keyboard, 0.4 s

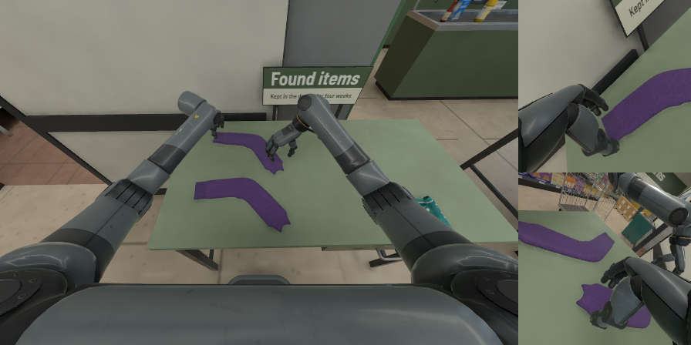R 90 531 466, 0 100 0, -98 0 -20, 57, tips 17 10 123, 27 83 124, 6 84 124, -16 84 121. L -189 527 615, 0 100 0, -15 0 -99, 57, tips 17 -10 124, 27 -83 125, 6 -84 124, -16 -84 121. Base. Head 0 54. Camera 1453, 0 81 58, 100 0 0

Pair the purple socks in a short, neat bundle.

R> a20 f8 w4 q13 L> d4 f7 w27 q1
